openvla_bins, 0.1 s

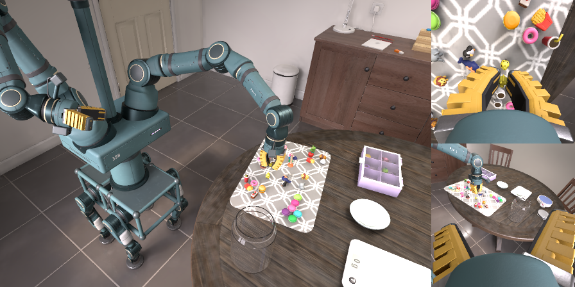R -299 -62 736, 97 19 15, 10 26 -96, 87. L 202 75 1044, -4 83 56, -90 -27 35, 11. Camera 784, 0 -78 -62

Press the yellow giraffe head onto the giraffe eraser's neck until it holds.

128 128 128 128 128 128 254 128 128 130 129 129 130 26
